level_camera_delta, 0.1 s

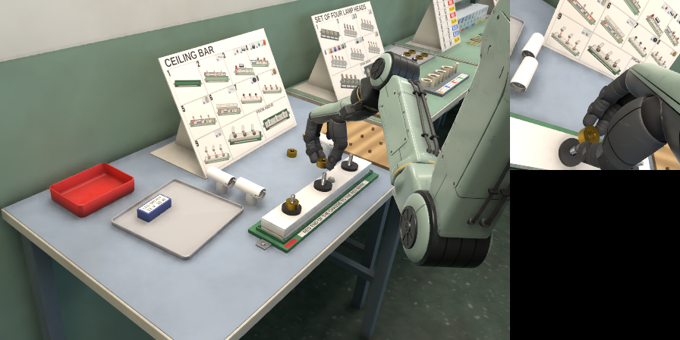R 188 510 942, 0 100 0, -58 0 81, 19, tips 20 34 148, 30 73 150, 8 72 150, -14 51 68. Base. Camera 624, 4 50 86, 100 -7 0

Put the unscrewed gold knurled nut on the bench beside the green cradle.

R470510515499489500485t500508498i499496499m500496498r500501500 B500500500
